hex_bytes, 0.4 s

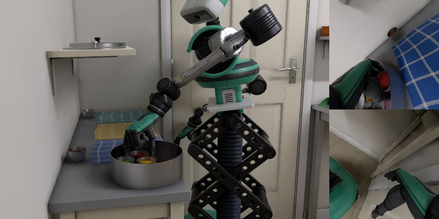R 109 607 1782, 17 99 1, -99 17 -2, 96, tips 15 -12 123, 21 106 124, 4 106 125, -13 107 122, -28 104 102. L -83 353 995, 5 99 -13, 94 -1 35, 38, tips 15 -10 124, 15 -81 126, 6 -45 63, -10 -42 56, -22 -42 51. Base. Camera 1211, 0 21 98, 100 2 0

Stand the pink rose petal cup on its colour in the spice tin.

8008008008008008000008008008008008008008008008008008008008008008007F780375D80A81D7F99987FE7EC8008008008008007FA84480280884E80681483C800800800
